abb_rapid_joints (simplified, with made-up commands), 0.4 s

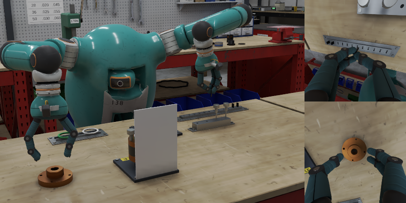R joints 105 71 -73 58 -89 87 -63, 650 -428 937, 14 -5 -99, -26 -96 1, 58, tips 0 -38 145, 12 37 146, -12 37 146. L joints 130 75 -92 121 -69 98 -19, 391 234 969, -14 26 -96, 0 -96 -26, 0, tips 0 5 144, 12 -6 146, -12 -2 145. Torso joints 404. Base. Camera 1627 -632 1320, -86 43 -26, 45 89 -2
T_ROB_R: MoveAbsJ [105.2,70.7,-72.7,58.0,-88.6,86.7,-63.2], v10, fine, tool0;
T_ROB_R: g_MoveTo 57.6;
T_ROB_R: Set_thumb [0.0,-37.9,145.5];
T_ROB_R: Set_index [11.5,36.7,146.3];
T_ROB_R: Set_middle [-11.5,37.0,146.3];
T_ROB_L: MoveAbsJ [129.8,74.9,-92.5,120.9,-68.6,97.6,-18.9], v10, fine, tool0;
T_ROB_L: g_MoveTo 0.0;
T_ROB_L: Set_thumb [0.0,4.5,144.4];
T_ROB_L: Set_index [11.5,-5.6,146.4];
T_ROB_L: Set_middle [-11.5,-2.4,145.2];
Set_torso [404.4];
Set_base [0.0,0.0,0.0];

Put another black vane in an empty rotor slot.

T_ROB_R: MoveAbsJ [105.1,70.7,-72.7,58.1,-88.6,86.6,-63.2], v10, fine, tool0;
T_ROB_R: g_MoveTo 57.8;
T_ROB_R: Set_thumb [0.0,-38.1,145.5];
T_ROB_R: Set_index [11.5,36.1,146.6];
T_ROB_R: Set_middle [-11.5,37.4,146.3];
T_ROB_L: MoveAbsJ [131.7,56.8,-85.8,117.8,-75.9,98.2,-46.8], v300, fine, tool0;
T_ROB_L: Set_thumb [0.0,-5.1,139.7];
T_ROB_L: Set_index [11.5,5.0,141.5];
T_ROB_L: Set_middle [-11.5,3.1,142.6];
